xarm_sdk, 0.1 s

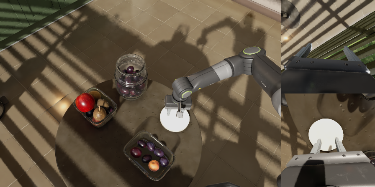R 304 -513 64, 0 0 -100, 98 -17 0, 46. L 641 234 110, 0 0 -100, 0 100 0, 110. Camera 555 -64 950, -10 -55 -83, -99 16 2
right.set_servo_cartesian([303.9, -513.0, 64.4, -179.8, -0.2, 80.0])
right.set_gripper_position(359)
left.set_servo_cartesian([640.7, 234.3, 109.8, 179.9, -0.1, -180.0])
left.set_gripper_position(850)

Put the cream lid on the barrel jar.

right.set_servo_cartesian([304.5, -513.3, 40.0, -179.8, -0.1, 80.0])
left.set_servo_cartesian([640.7, 234.3, 109.8, 179.9, -0.2, -180.0])
